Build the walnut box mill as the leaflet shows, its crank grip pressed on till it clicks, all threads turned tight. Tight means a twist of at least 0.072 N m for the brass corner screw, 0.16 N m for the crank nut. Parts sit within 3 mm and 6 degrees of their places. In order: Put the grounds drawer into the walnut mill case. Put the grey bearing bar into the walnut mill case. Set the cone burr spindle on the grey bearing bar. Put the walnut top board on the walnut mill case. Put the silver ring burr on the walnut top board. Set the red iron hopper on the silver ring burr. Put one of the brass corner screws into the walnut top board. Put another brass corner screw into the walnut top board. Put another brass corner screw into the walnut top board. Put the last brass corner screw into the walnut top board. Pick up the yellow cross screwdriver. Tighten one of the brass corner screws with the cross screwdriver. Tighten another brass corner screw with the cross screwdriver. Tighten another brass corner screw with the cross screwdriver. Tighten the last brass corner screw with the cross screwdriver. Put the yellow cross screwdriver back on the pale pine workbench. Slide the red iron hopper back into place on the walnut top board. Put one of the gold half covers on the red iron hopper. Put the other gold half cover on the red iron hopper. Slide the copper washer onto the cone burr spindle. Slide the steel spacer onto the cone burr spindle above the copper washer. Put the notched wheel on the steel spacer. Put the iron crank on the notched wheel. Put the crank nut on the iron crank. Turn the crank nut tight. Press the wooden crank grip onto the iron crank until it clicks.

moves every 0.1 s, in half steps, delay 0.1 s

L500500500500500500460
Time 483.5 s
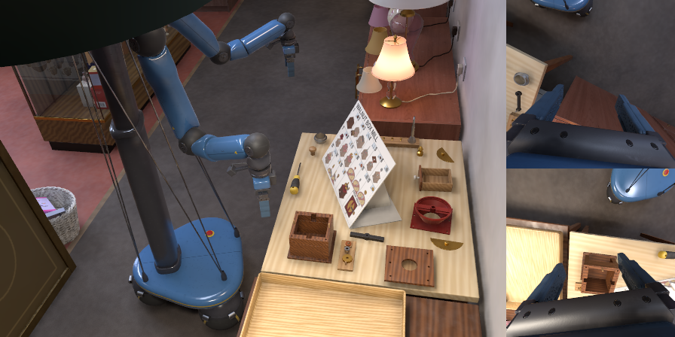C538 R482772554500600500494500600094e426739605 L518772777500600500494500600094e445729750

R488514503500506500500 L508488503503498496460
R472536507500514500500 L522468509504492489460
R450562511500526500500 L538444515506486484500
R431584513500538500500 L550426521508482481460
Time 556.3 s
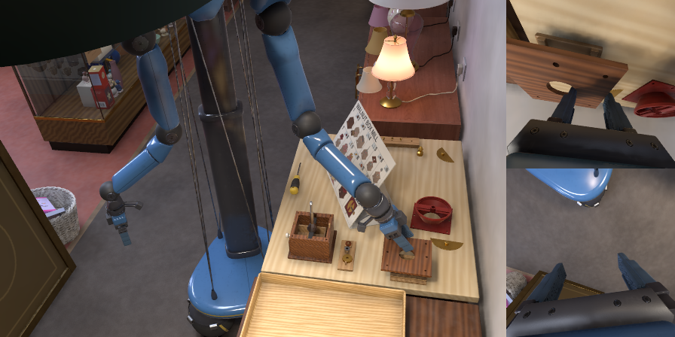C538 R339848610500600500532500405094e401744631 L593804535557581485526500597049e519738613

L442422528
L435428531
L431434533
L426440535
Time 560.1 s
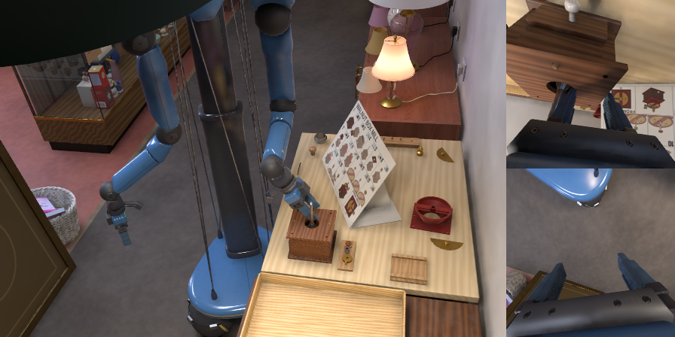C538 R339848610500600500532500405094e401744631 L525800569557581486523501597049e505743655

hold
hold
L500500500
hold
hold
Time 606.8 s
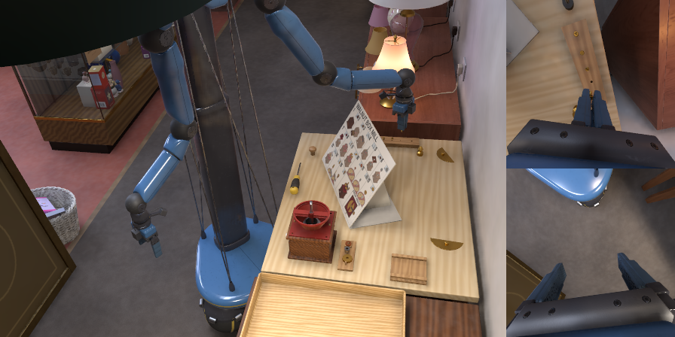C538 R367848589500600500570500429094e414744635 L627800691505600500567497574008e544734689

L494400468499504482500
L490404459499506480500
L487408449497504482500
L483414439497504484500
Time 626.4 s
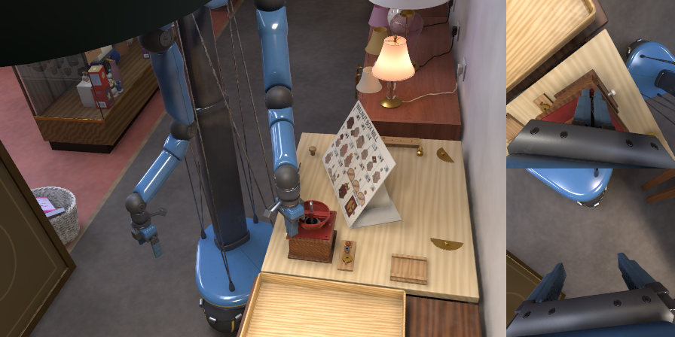C538 R367848589500600500570500429094e414744635 L503800547501600499450502587008e502719625

hold
L500502500500500500510
hold
hold
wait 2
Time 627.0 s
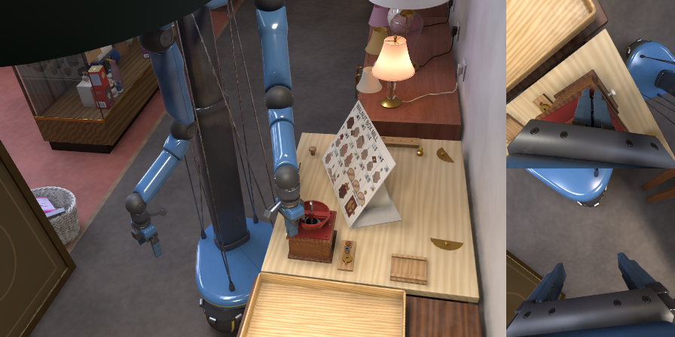C538 R367848589500600500570500429094e414744635 L503800547501600499450502587017e502719625

L500502502
L500498502
L500486502
L500470498
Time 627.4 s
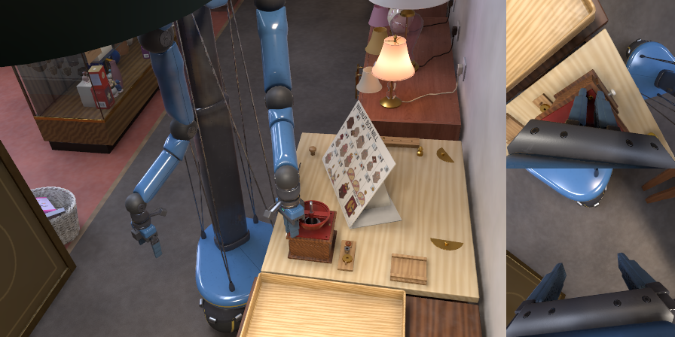C538 R367848589500600500570500429094e414744635 L503799548501600499450502587018e502720626

L501456484498500500500
L504444468
L510428454496502500500
L521416449494504500500
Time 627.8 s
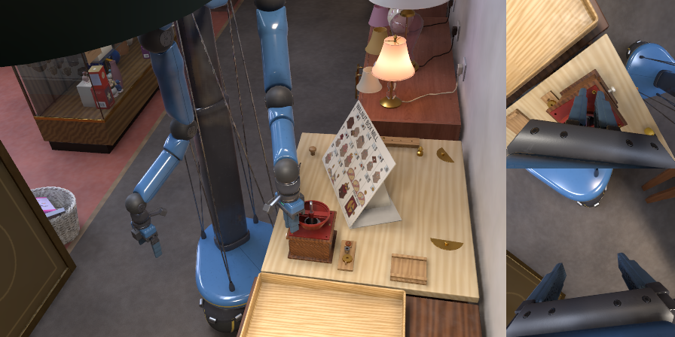C538 R367848589500600500570500429094e414744635 L503788543501600497450503587018e502717622

L533414450494506500500
L546416456494508500500
L560422465494510500500
L573430474494512500500
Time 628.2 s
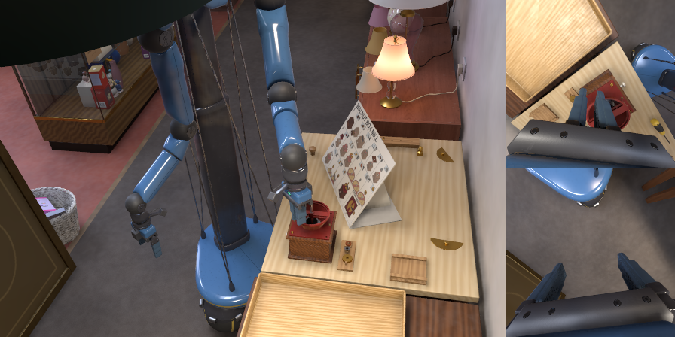C538 R367848589500600500570500429094e414744635 L512769532501600493455507589018e507709616

L585442484496514500500
L592452495496514500500
L598464505496516498500
L601474513496518498500
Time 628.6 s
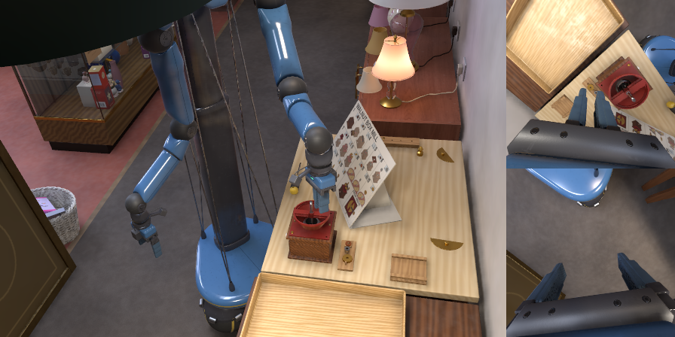C538 R367848589500600500570500429094e414744635 L531757530500599489465511593018e517705615

L603480521496518498500
L603488527498518496500
L600494533498518496500
L598498539498516496500
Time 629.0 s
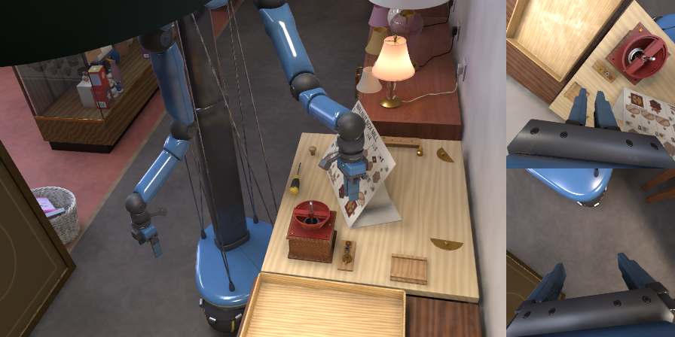C538 R367848589500600500570500429094e414744635 L554753535501599487478513597018e528705618

L596504545498516496500
L596508549498518496500
L593510555498518496500
L589512559498518496500
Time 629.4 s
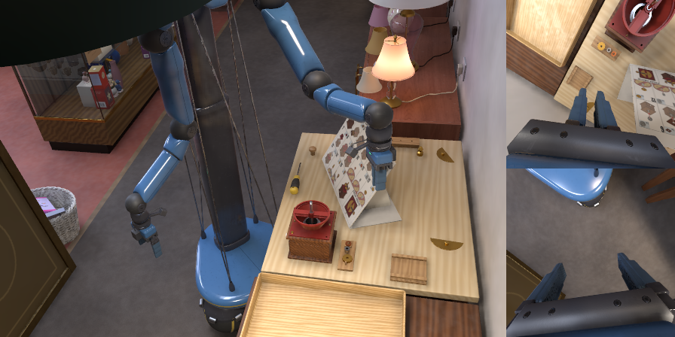C538 R367848589500600500570500429094e414744635 L575753545502599485492515598018e538708624

L585516563500518496500
L581518566500518496500
L578520570498516496500
L574522572498516496500
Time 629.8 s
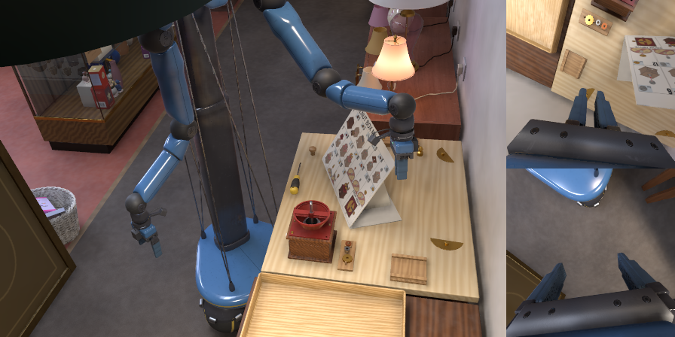C538 R367848589500600500570500429094e414744635 L594757559502599484506516598018e545711633

L570524576500518496500
L568524580500518496500
L564526583498518494500
L560526585498518494500
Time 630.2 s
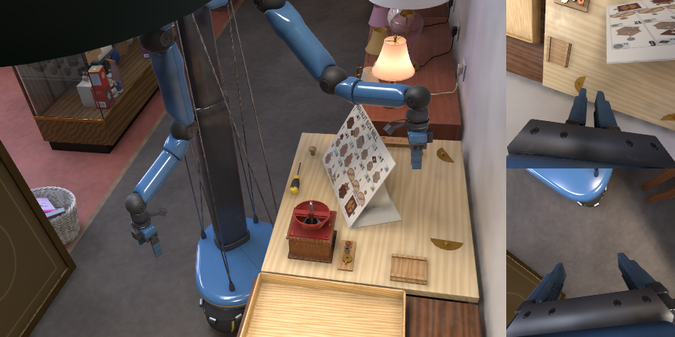C538 R367848589500600500570500429094e414744635 L609762576503598483520517597018e551715643

L554528587500516496500
L549528589500516496500
L545532592500518494500
L541532594500518494500
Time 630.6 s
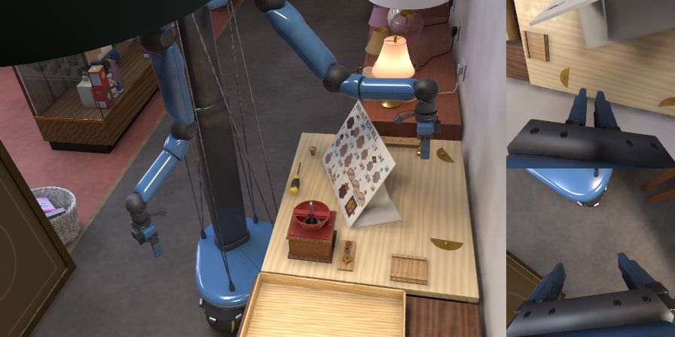C538 R367848589500600500570500429094e414744635 L621768596504598481533516593018e554719653

L535534594500516494500
L533534596500516494500
L527534598500518494500
L521534599500518494500
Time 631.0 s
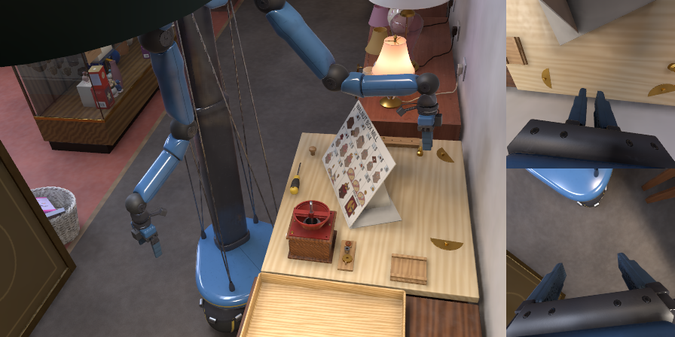C538 R367848589500600500570500429094e414744635 L629775617505598481546515588018e554724664

L515536599500516494500
L511538601500516494500
L505538600500518494500
L499538600500518494500
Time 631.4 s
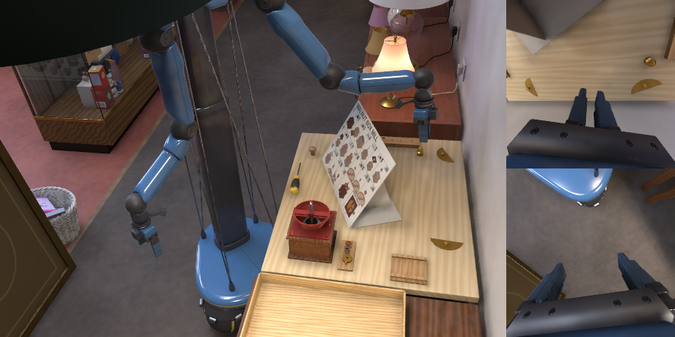C538 R367848589500600500570500429094e414744635 L632783639507598479558513581018e551729675

L493540600500516494500
L489540598502516492500
L483540595502518492500
L475542595500518492500
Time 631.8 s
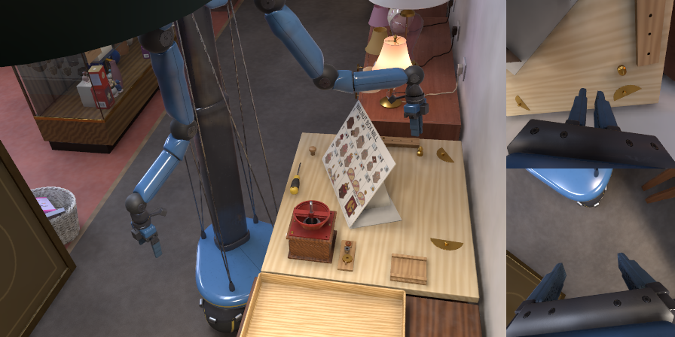C538 R367848589500600500570500429094e414744635 L630792661509597479569509572018e545733684

L469542595500516492500
L463542590502516492500
L457546586502516492500
L452546580502516494500
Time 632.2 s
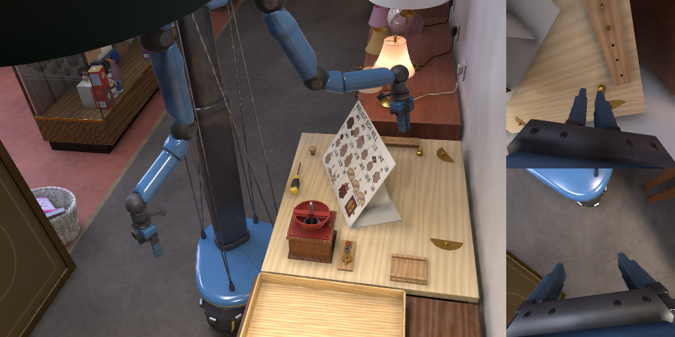C538 R367848589500600500570500429094e414744635 L623801681512597478578505563018e535738690

L449544565504514494500
L453542548504510494500
L469536526
L483526511
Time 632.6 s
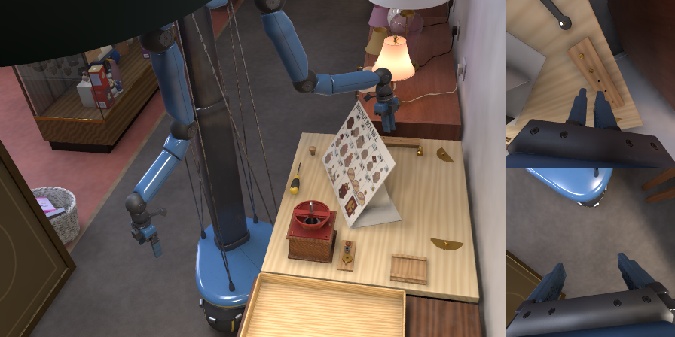C538 R367848589500600500570500429094e414744635 L613810694514597478583500555018e527740692

L494514502500500500500
hold
hold
L500504500
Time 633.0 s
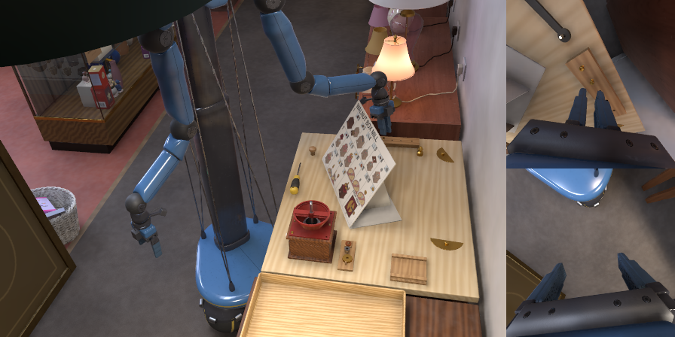C538 R367848589500600500570500429094e414744635 L612813695514597478583500555018e526741692

L500518500
L500534500
L500534500
L500526500
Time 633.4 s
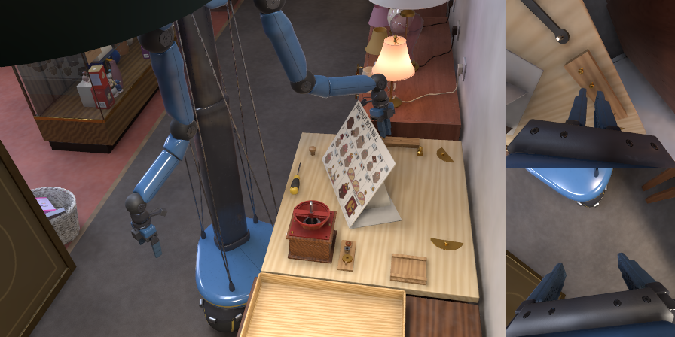C538 R367848589500600500570500429094e414744635 L611817695514597478583500555018e528740693

L500514500
hold
hold
L500502500500500500482
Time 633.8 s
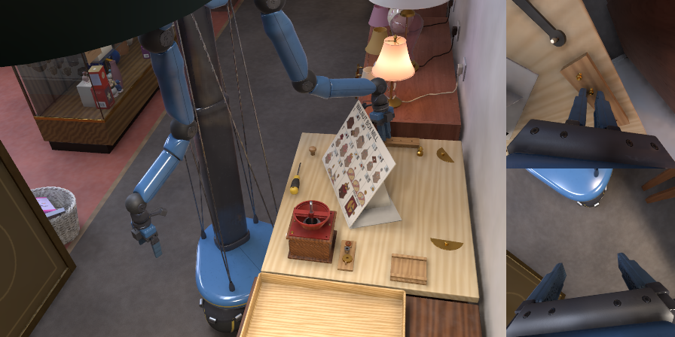C538 R367848589500600500570500429094e414744635 L612820695514597478583500555018e528740693

hold
hold
hold
hold
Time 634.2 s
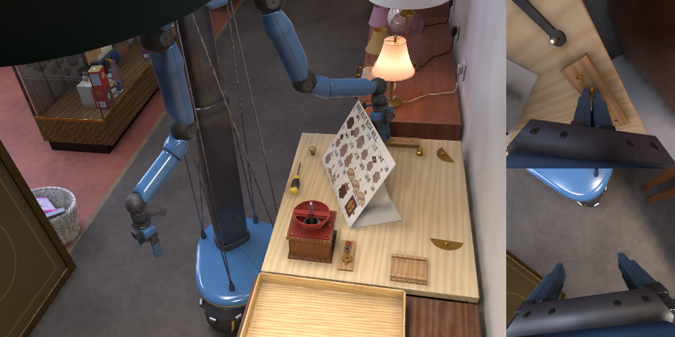C538 R367848589500600500570500429094e414744635 L612820695514597478583500555008e528740693

hold
L500488500
L504474500
L518462501500502500500
L536452500
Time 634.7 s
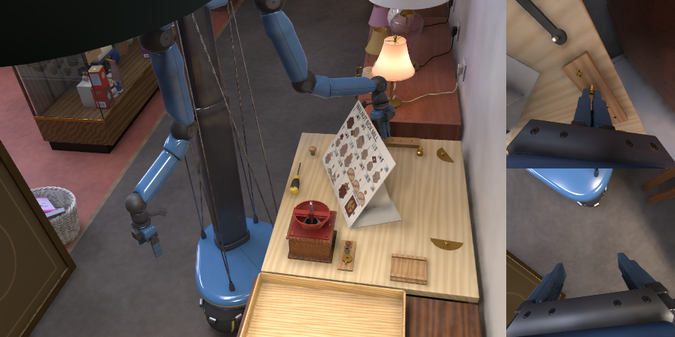C538 R367848589500600500570500429094e414744635 L612816695514597478584500555008e528740693

L553440489500504500500
L565434473500504502500
L566432455502504502500
L559436443502504502500
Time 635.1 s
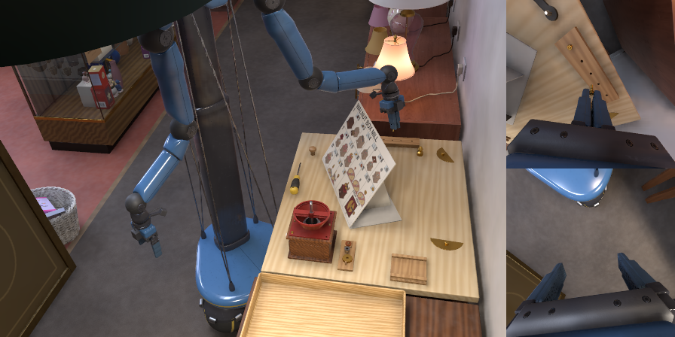C538 R367848589500600500570500429094e414744635 L625802691513597478585500553008e540736692

L550442431502504502500
L540446422
L532450416502502502500
L529454411502502502500
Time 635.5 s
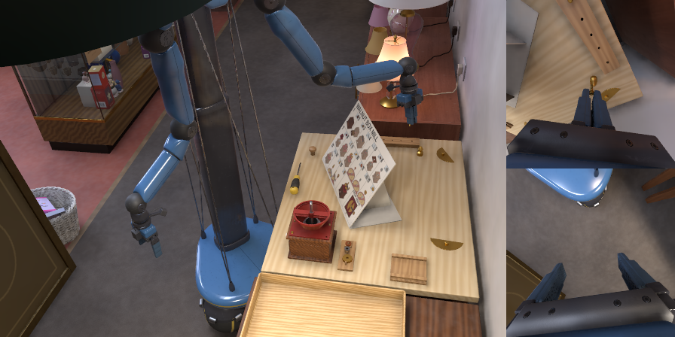C538 R367848589500600500570500429094e414744635 L635789675511597479586501551008e549731686

L521458407502502502500
L515462403
L507464402502500500500
L501466402502500500500
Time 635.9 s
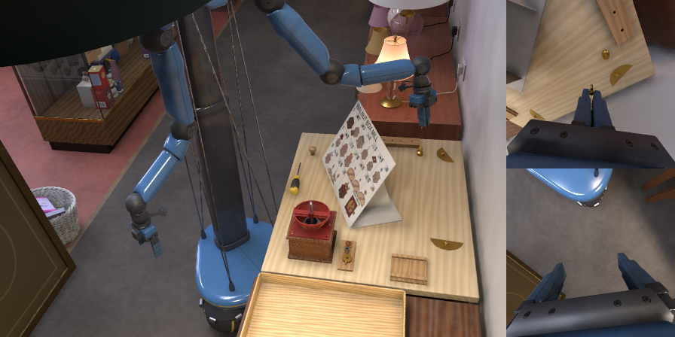C538 R367848589500600500570500429094e414744635 L639780654510598481587501550008e555726677

L495468400
L491470399502500502500
L485474401
L479476401
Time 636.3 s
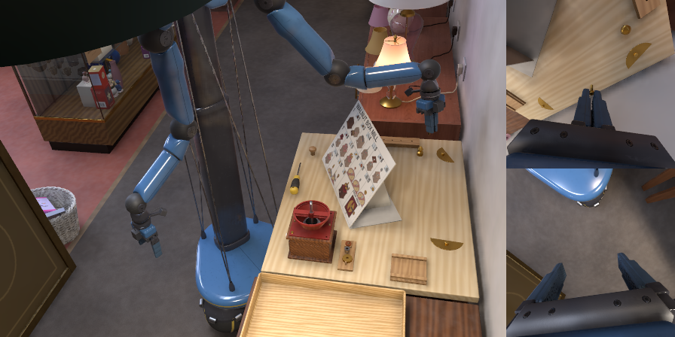C538 R367848589500600500570500429094e414744635 L638773632509598483587501550008e558722667

L473476400500500500500
L469476402
L465480404502500498500
L461482406
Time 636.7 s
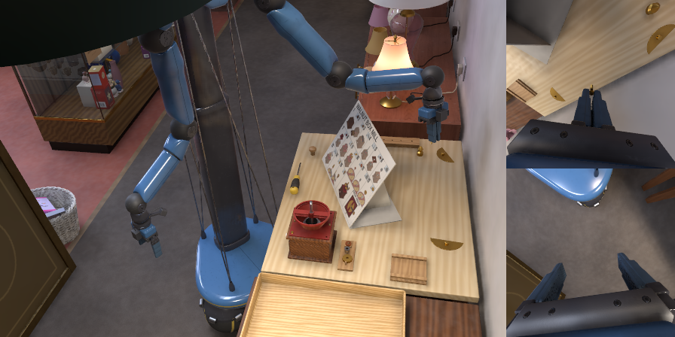C538 R367848589500600500570500429094e414744635 L632768610509598484586500550008e556719656

L455484408
L451484409
L447486411500498500500
L442488413
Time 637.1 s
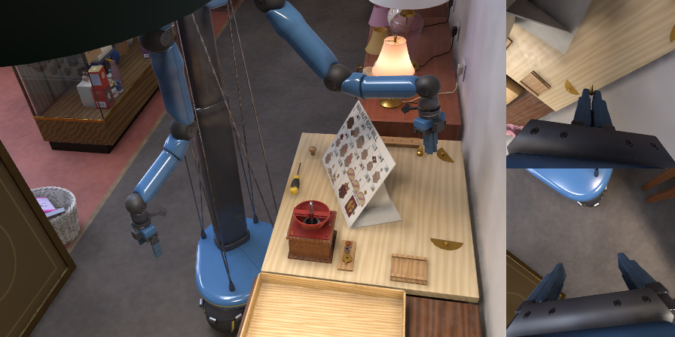C538 R367848589500600500570500429094e414744635 L622764589510598485586499551008e553716646

L438488415498500498500
L436490417498500498500
L430494420
L426496424498500500500
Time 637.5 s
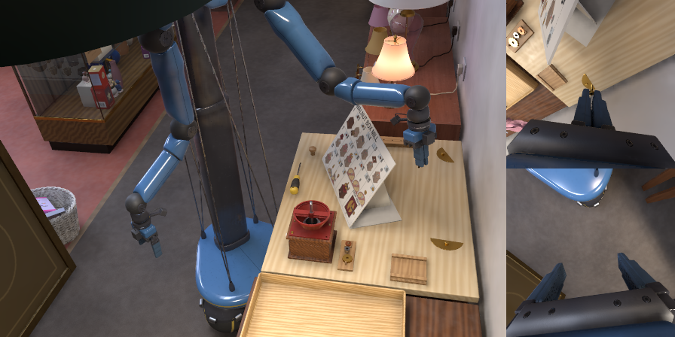C538 R367848589500600500570500429094e414744635 L608761570511598484586498551008e547714637

L424498428498500498500
L421498432
L419500434498500498500
L415504437
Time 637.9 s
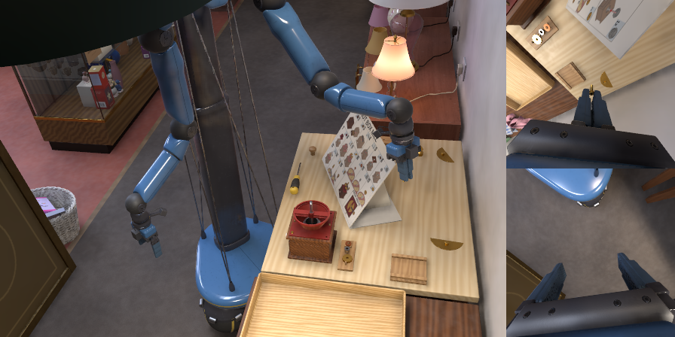C538 R367848589500600500570500429094e414744635 L591761555513598484586498551008e538713630

L411508443498498500500
L411510447496500500500
L408514451496500500500
L406520457496500500500
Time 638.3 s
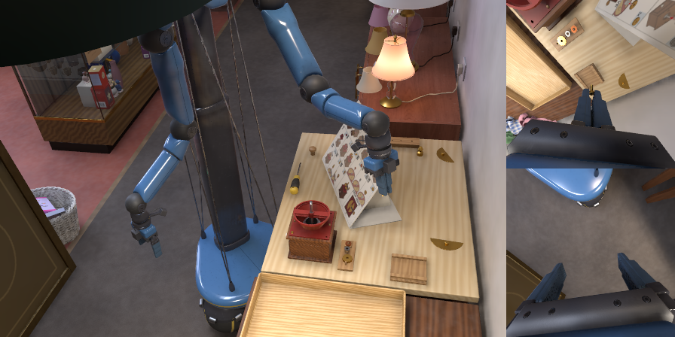C538 R367848589500600500570500429094e414744635 L571762542514597482585498552008e529713625

L404526465
L403530469496500500500
L405538477496502498500
L408550489
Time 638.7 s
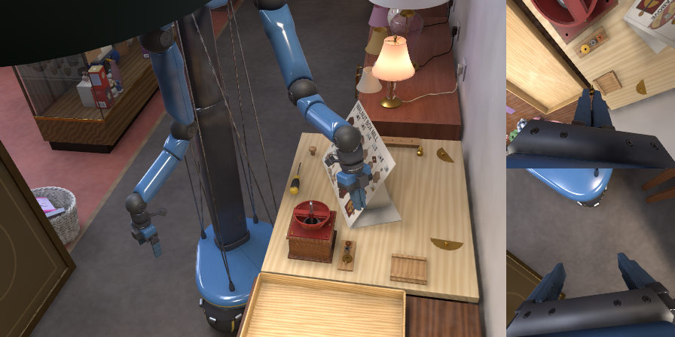C538 R367848589500600500570500429094e414744635 L550768534514597479585498552008e518715623

L420564502498502500500
L433574513
L455576524498502500500
L477570527
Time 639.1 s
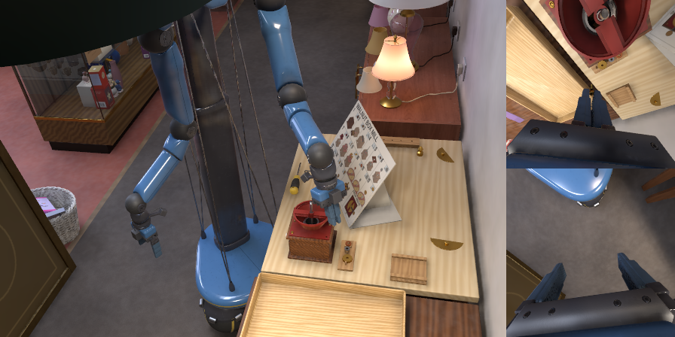C538 R367848589500600500570500429094e414744635 L533783535515596478586498551008e511721627

L491554520
L498536506
L500518500
hold
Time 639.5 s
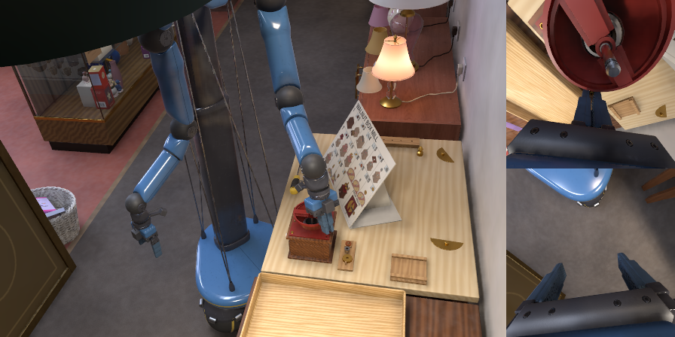C538 R367848589500600500570500429094e414744635 L531793538515596478586498550008e511722629

hold
hold
hold
hold
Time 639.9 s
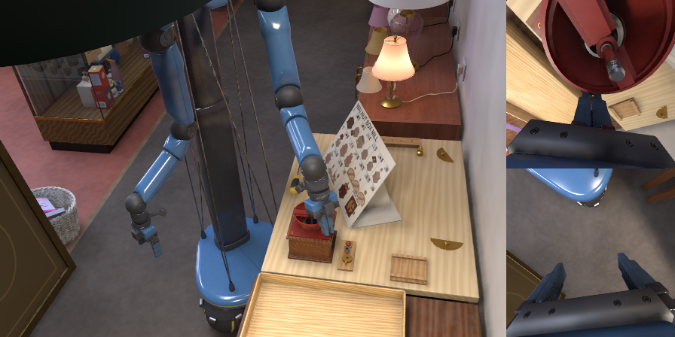C538 R367848589500600500570500429094e414744635 L531793538515596478586498550008e511722629

L500502500
L500506500
L500508500
L500510500
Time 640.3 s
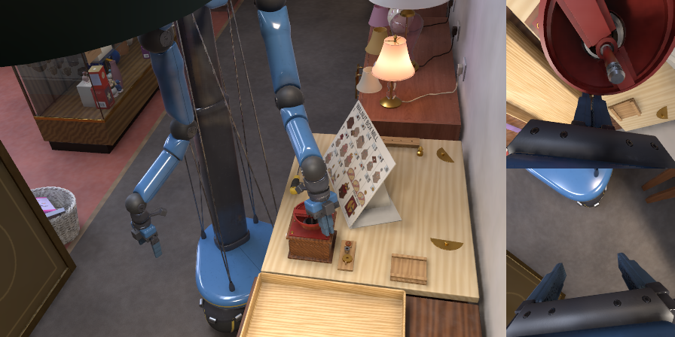C538 R367848589500600500570500429094e414744635 L531794538515596478586498550008e511722629

L500510500
L500512502
L500512500
L500512500
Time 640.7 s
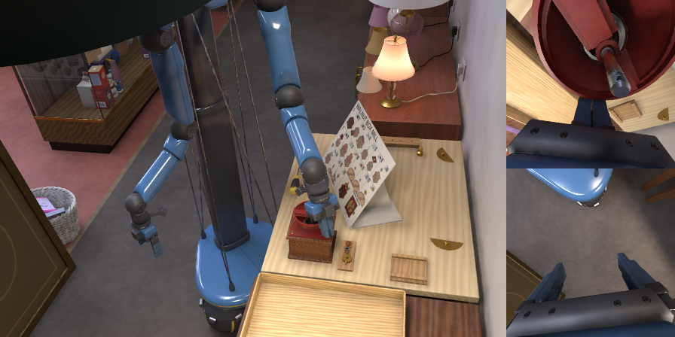C538 R367848589500600500570500429094e414744635 L531797538515596478586498550008e511722628

L500512500
L500512500
L500510500
L500506502
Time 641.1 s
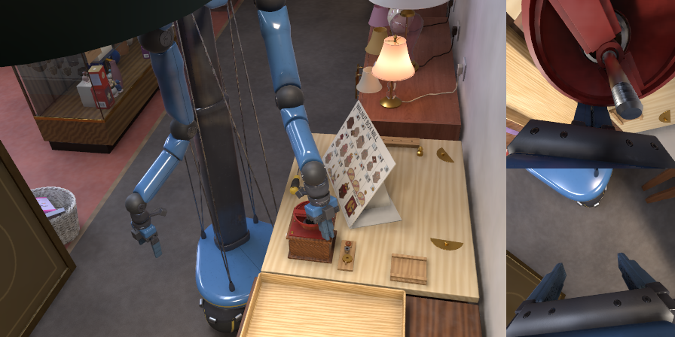C538 R367848589500600500570500429094e414744635 L531799538515596478586499550008e511721628

L498498500
hold
hold
hold
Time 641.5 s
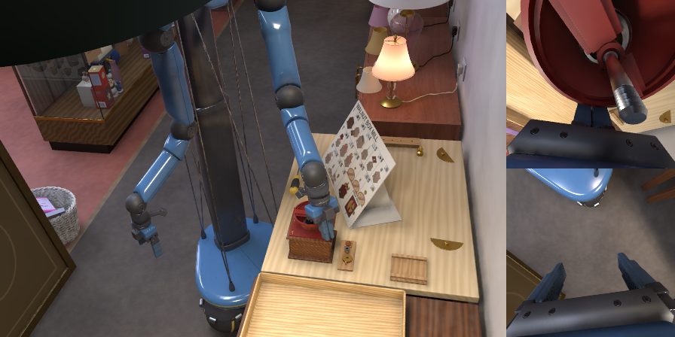C538 R367848589500600500570500429094e414744635 L531799538515596478586498550008e511721628

hold
hold
L500502502500500500510
hold
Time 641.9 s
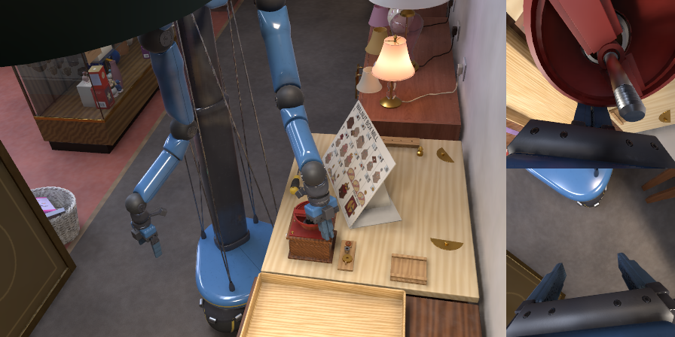C538 R367848589500600500570500429094e414744635 L531798538515596478586498550008e511721628

hold
hold
L500500500
hold
L502494500
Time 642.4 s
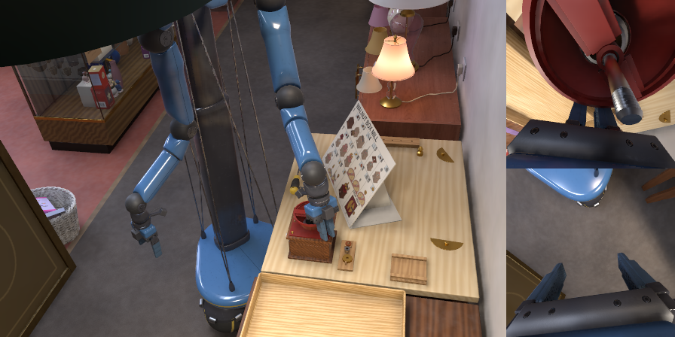C538 R367848589500600500570500429094e414744635 L531798538515596478586498550018e511721628

L500482500
L508470498500498500500
L524460493500496500500
L550456495500492500500
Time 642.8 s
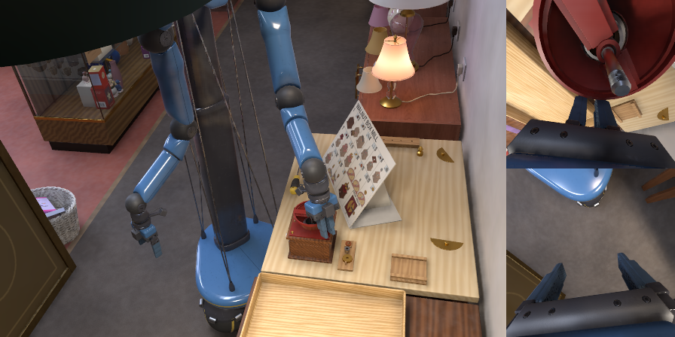C538 R367848589500600500570500429094e414744635 L532793538515596478586498551018e512721628

L578456500500486500500
L596460509500482500500
L601462517500482502500
L601466523500482502500
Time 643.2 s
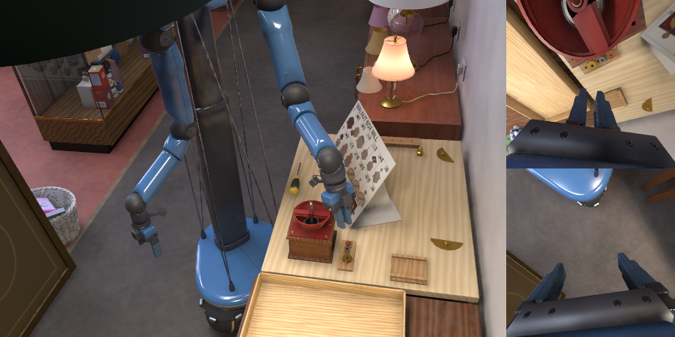C538 R367848589500600500570500429094e414744635 L550784539517596479580499560018e520719628

L599470531500482500500
L596472537500482500500
L596474541500482500500
L596474545500482500500
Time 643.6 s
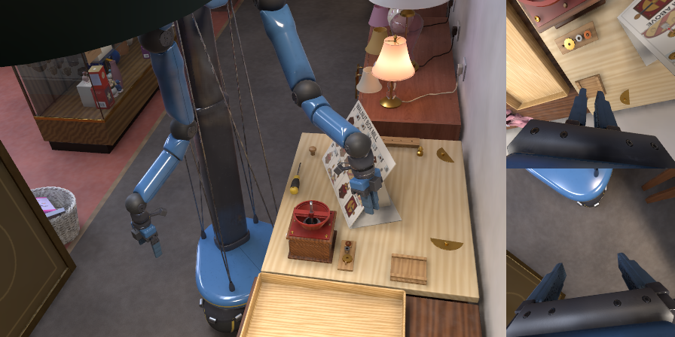C538 R367848589500600500570500429094e414744635 L572777546519597482571500571018e529718630

L592476549500482500500
L589478555500482500500
L589480559500482500500
L585482565500482502500
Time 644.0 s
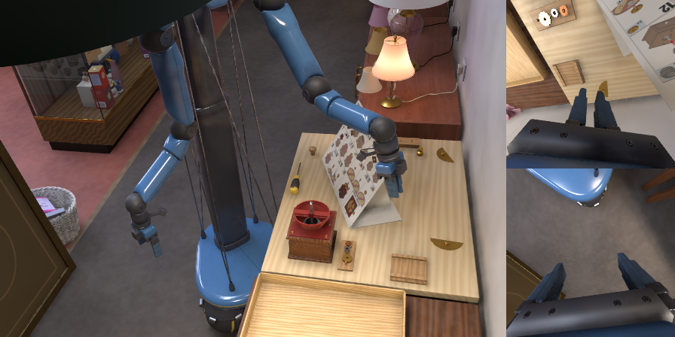C538 R367848589500600500570500429094e414744635 L592771557521597484560500580018e538718634

L583482568500482500500
L578484572500482500500
L574488574500482502500
L574488580500482502500
